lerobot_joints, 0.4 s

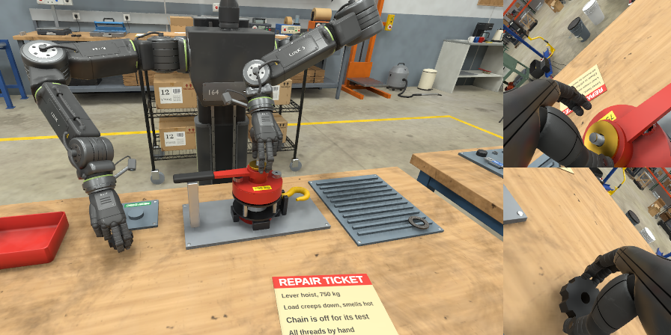R joints 93 69 -121 102 64 -27 31, 524 -330 39, 0 0 -100, 95 31 0, 45, tips 13 8 104, 20 66 105, 5 66 105, -8 33 49, -18 33 44. L joints 116 17 -118 117 65 -69 110, 472 -2 180, 0 -1 -100, -100 -3 0, 62, tips 13 -2 104, 20 -76 106, 5 -77 105, -8 -34 55, -18 -33 50. Torso joints 705. Base. Camera 1068 -187 508, -84 24 -49, 25 97 4
{"right_j1.pos": 92.9, "right_j2.pos": 69.1, "right_j3.pos": -121.1, "right_j4.pos": 101.6, "right_j5.pos": 64.4, "right_j6.pos": -27.4, "right_j7.pos": 30.6, "right_grip.pos": 56, "right_thumb_x.pos": 12.8, "right_thumb_y.pos": 8.2, "right_thumb_z.pos": 104.3, "right_index_x.pos": 20.0, "right_index_y.pos": 66.1, "right_index_z.pos": 105.0, "right_middle_x.pos": 5.1, "right_middle_y.pos": 66.0, "right_middle_z.pos": 105.1, "right_ring_x.pos": -7.8, "right_ring_y.pos": 33.5, "right_ring_z.pos": 49.0, "right_little_x.pos": -17.7, "right_little_y.pos": 32.7, "right_little_z.pos": 44.5, "left_j1.pos": 116.2, "left_j2.pos": 16.6, "left_j3.pos": -117.8, "left_j4.pos": 117.5, "left_j5.pos": 64.8, "left_j6.pos": -69.1, "left_j7.pos": 110.2, "left_grip.pos": 76, "left_thumb_x.pos": 12.6, "left_thumb_y.pos": -2.2, "left_thumb_z.pos": 104.5, "left_index_x.pos": 19.7, "left_index_y.pos": -76.1, "left_index_z.pos": 105.5, "left_middle_x.pos": 5.1, "left_middle_y.pos": -76.7, "left_middle_z.pos": 104.9, "left_ring_x.pos": -8.0, "left_ring_y.pos": -33.6, "left_ring_z.pos": 55.2, "left_little_x.pos": -17.7, "left_little_y.pos": -32.9, "left_little_z.pos": 50.1, "t1.pos": 705.2, "forward.pos": 0.0, "left.pos": 0.0, "turn_left.pos": 0.0}

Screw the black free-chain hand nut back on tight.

{"right_j1.pos": 104.3, "right_j2.pos": 70.0, "right_j3.pos": -120.4, "right_j4.pos": 107.9, "right_j5.pos": 85.1, "right_j6.pos": -35.5, "right_j7.pos": 6.3, "right_grip.pos": 37, "right_thumb_x.pos": 13.7, "right_thumb_y.pos": 30.6, "right_thumb_z.pos": 100.5, "right_index_x.pos": 18.8, "right_index_y.pos": 55.1, "right_index_z.pos": 103.2, "right_middle_x.pos": 5.1, "right_middle_y.pos": 54.0, "right_middle_z.pos": 102.1, "right_ring_x.pos": -8.8, "right_ring_y.pos": 34.5, "right_ring_z.pos": 47.3, "right_little_x.pos": -17.6, "right_little_y.pos": 33.8, "right_little_z.pos": 43.7, "left_j1.pos": 119.0, "left_j2.pos": 28.8, "left_j3.pos": -121.6, "left_j4.pos": 120.8, "left_j5.pos": 63.4, "left_j6.pos": -65.2, "left_j7.pos": 102.4, "left_grip.pos": 76, "left_thumb_x.pos": 12.4, "left_thumb_y.pos": -2.2, "left_thumb_z.pos": 104.6, "left_index_x.pos": 19.5, "left_index_y.pos": -76.9, "left_index_z.pos": 105.1, "left_middle_x.pos": 5.1, "left_middle_y.pos": -76.5, "left_middle_z.pos": 104.9, "left_ring_x.pos": -8.1, "left_ring_y.pos": -33.6, "left_ring_z.pos": 55.8, "left_little_x.pos": -17.6, "left_little_y.pos": -32.9, "left_little_z.pos": 50.2, "t1.pos": 704.1, "forward.pos": 0.1, "left.pos": 0.0, "turn_left.pos": 0.0}
